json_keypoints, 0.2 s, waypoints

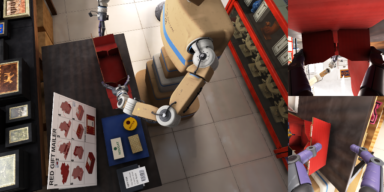R 462 -248 49, 25 68 -69, 17 -74 -66, 65, tips 0 -41 142, 0 41 142. L 424 95 48, 9 -88 -47, 100 8 3, 126, tips 0 81 142, 0 -77 144. Base. Camera 441 700 1191, -13 -38 -92, -97 23 4
{"right": {"points": [432.1, -329.3, 132.2, 455.2, -216.9, 76.9, 469.6, -279.5, 21.2], "thumb": [0.0, -41.0, 141.9], "index": [0.0, 40.7, 142.4]}, "left": {"points": [413.8, 200.3, 103.9, 497.0, 100.7, 50.1, 351.4, 89.1, 45.0], "thumb": [0.0, 81.0, 142.3], "index": [0.0, -76.9, 144.4]}, "base": [0.0, 0.0, 0.000]}

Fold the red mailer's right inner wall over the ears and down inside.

{"right": {"points": [433.0, -320.6, 126.8, 453.5, -199.7, 92.0, 469.9, -252.2, 25.8], "thumb": [0.0, -41.4, 142.3], "index": [0.0, 40.7, 142.6]}, "left": {"points": [413.6, 200.2, 101.7, 496.6, 100.7, 47.6, 351.0, 88.9, 43.1], "thumb": [0.0, 64.9, 148.5], "index": [0.0, -45.9, 152.4]}}
